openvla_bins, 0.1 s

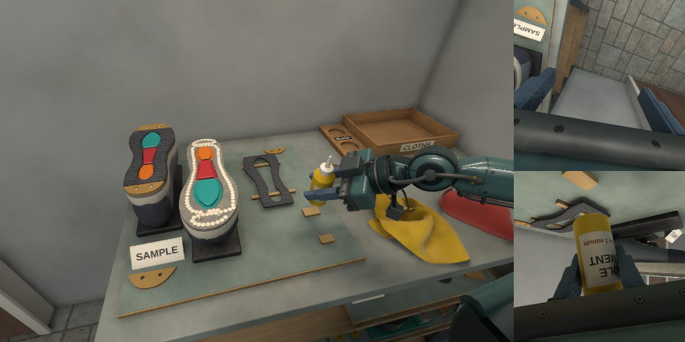R 119 31 526, -73 17 66, -35 73 -58, 40. L -408 6 279, 0 79 62, -94 21 -26, 110. Base. Head -19 38. Camera 469, 0 -79 -62

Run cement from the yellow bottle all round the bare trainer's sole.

134 138 133 116 135 137 77 128 128 128 128 128 128 255 128 128 128 128 128
